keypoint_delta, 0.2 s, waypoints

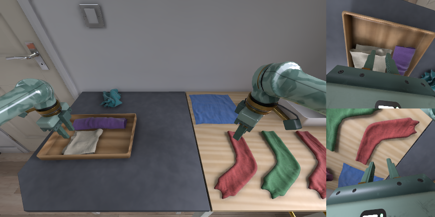R 266 367 281, 0 100 1, -76 1 -65, 35. L -401 446 346, 0 100 0, 0 0 100, 29. Base. Head 0 42. Camera 500, 0 67 74, 100 0 0

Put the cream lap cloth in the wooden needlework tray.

R500500500500499501500499501 L500503500500500501500500501 B500499500 E496502
